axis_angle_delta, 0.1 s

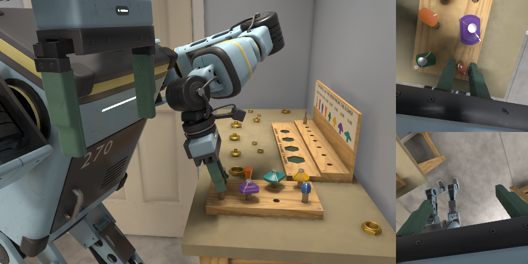R 349 -275 301, 1 -1 -100, 0 -100 1, 110. L 352 50 62, 30 7 -95, 26 -97 1, 24. Base. Camera 547 -522 396, -37 87 -33, 92 38 -4

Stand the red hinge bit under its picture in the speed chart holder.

right position: 0.0 0.0 0.0
left position: 0.0 0.0 0.0; gripper: 0.0
base: 0.0 0.0 0.0
